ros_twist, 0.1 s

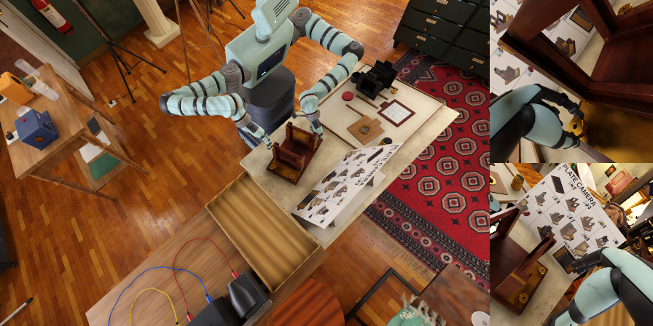R 458 -342 254, 0 0 -100, 99 17 0, 81, tips 13 -10 103, 18 89 104, 3 90 105. L 537 -84 44, 0 0 -100, -97 24 0, 2, tips 1 -30 104, 24 -53 105, 6 -38 58. Base. Camera 867 -563 1037, -43 12 -89, 63 75 -20

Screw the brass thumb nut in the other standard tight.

right_twist: {linear: {x: 0.000, y: 0.000, z: 0.000}, angular: {x: 0.00, y: 0.00, z: 0.00}}
right_gripper: {position: 0.081}
right_thumb: {thumb_x: 0.000, thumb_y: 0.000, thumb_z: 0.000}
right_index: {index_x: 0.000, index_y: 0.000, index_z: 0.000}
right_middle: {middle_x: 0.000, middle_y: 0.000, middle_z: 0.000}
left_twist: {linear: {x: 0.000, y: 0.000, z: 0.000}, angular: {x: 0.00, y: 0.00, z: 0.00}}
left_gripper: {position: 0.004}
left_thumb: {thumb_x: -0.015, thumb_y: 0.014, thumb_z: 0.000}
left_index: {index_x: 0.011, index_y: -0.014, index_z: 0.000}
left_middle: {middle_x: 0.000, middle_y: 0.000, middle_z: 0.000}
cmd_vel: {linear: {x: 0.000, y: 0.000}, angular: {z: 0.00}}
